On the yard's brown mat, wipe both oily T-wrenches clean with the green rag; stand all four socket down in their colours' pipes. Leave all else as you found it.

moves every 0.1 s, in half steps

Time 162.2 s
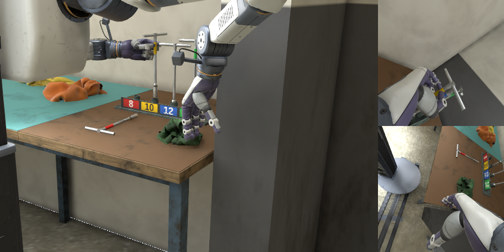C517 R512587516525592470445539574096t515488623i521606624m504606625r487607622l472604602e539492448 L477553649574495433433499426000t517463605i519446607m507455562r490457556l478459551e367560606

hold
hold
L500500498
L499500496
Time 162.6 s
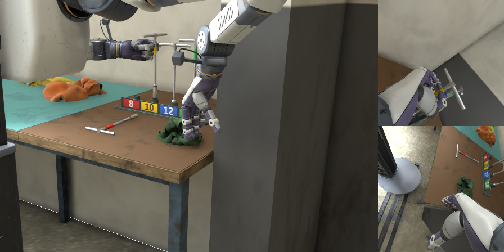C517 R512587516525592470445539574096t515488623i521606624m504606625r487607622l472604602e539492448 L477554649574495433433499426000t517463605i519446607m507455562r490457556l478459551e367560606

L497502495
L499506498t502485493i504518485
L500510500
L500512500
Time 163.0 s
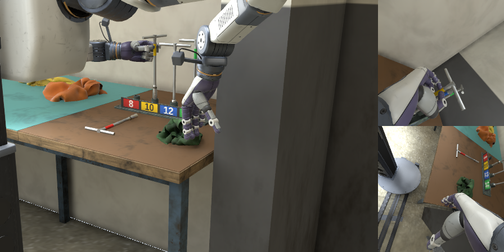C517 R512587516525592470445539574096t515488623i521606624m504606625r487607622l472604602e539492448 L477555649574495433433499426000t517464605i519446607m507455562r490457556l478459551e367561605

L500512500
L500510500
L500510500500500502500
L502510500
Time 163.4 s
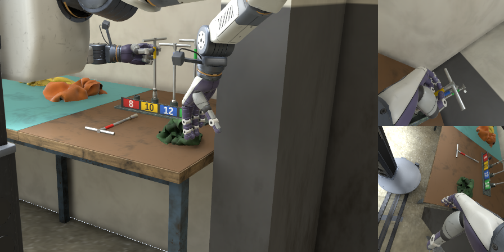C517 R512587516525592470445539574096t515488623i521606624m504606625r487607622l472604602e539492448 L477557649574495433433499426000t517464605i519446607m507455562r490457556l478459551e367561605

L502510500
L502510500
L500512500
L500510500
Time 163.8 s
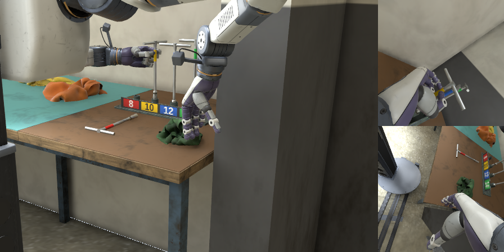C517 R512587516525592470445539574096t515488623i521606624m504606625r487607622l472604602e539492448 L477560649574495433433498426000t517464605i519446607m507455562r490457556l478459551e368562604

L500510500
L500510500
L500510500500500502500
L500510500
